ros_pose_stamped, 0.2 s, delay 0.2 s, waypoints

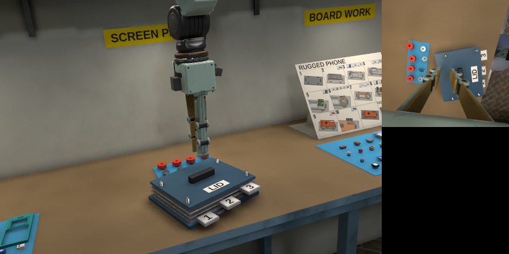R 155 -736 926, 0 1 -100, 0 100 1, 31. Base. Camera 442 105 1277, -29 -91 -31, -94 33 -9
pose: {position: {x: 0.1555, y: -0.7359, z: 0.9260}, orientation: {x: 0.001, y: -1.000, z: -0.007, w: 0.000}}
gripper: {position: 0.0314}
base: {forward: 0.0000, left: 0.0000, turn_left: 0.000}

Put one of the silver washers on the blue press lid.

pose: {position: {x: 0.1378, y: -0.7894, z: 0.9196}, orientation: {x: -0.112, y: -0.994, z: -0.001, w: 0.001}}
base: {forward: -0.0005, left: 0.0000, turn_left: 0.000}
